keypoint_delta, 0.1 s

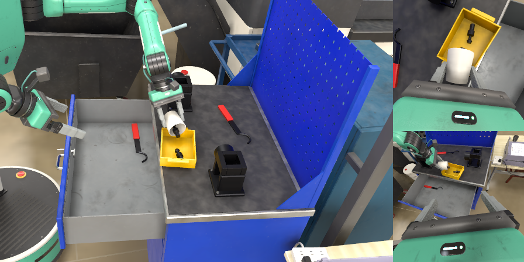R -234 662 817, 65 62 44, 57 -1 -82, 110. L 32 880 1143, 34 90 -28, -89 22 -39, 57. Camera 1809, 8 62 78, 99 -13 0

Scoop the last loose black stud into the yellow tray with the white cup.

R500500500499499501500499501 L508495480495509533480514522
